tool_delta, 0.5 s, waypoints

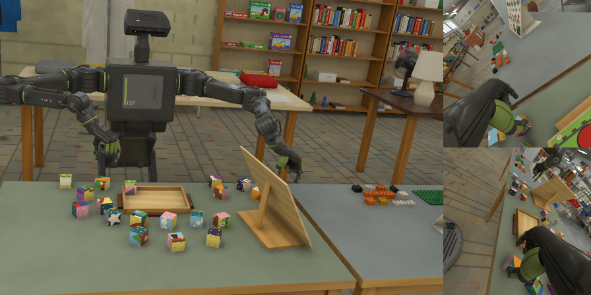R -351 640 1608, -1 100 -1, 99 0 -15, 33, tips 15 14 124, 15 80 125, 6 44 75, -10 40 66, -21 39 60. L 309 637 1569, 1 100 -3, -98 0 -22, 34, tips 15 -13 125, 15 -80 126, 6 -44 74, -10 -40 66, -21 -39 59. Base. Camera 742, 4 33 94, 99 -11 0

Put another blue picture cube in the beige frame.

R461496510500500564500t500500500i500500500m500500500r500500500l500500500 L434576510494519546501t500501500i500500500m500500499r500500499l500500500 B500500500
